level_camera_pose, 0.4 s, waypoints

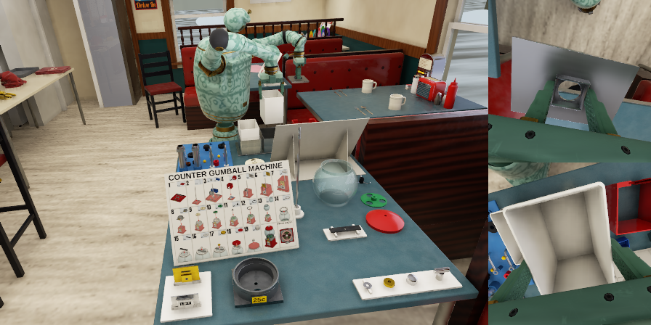R 122 494 1685, 1 100 1, 99 -1 11, 100. L 323 500 2117, 0 100 0, -7 0 100, 43. Base. Camera 778, -2 46 89, 100 4 0
R530623671501600501599499511100 L581625779500600500493500600043 B500500500

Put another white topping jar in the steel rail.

R530642671501600501599499511090 L581625779500600500493500600033
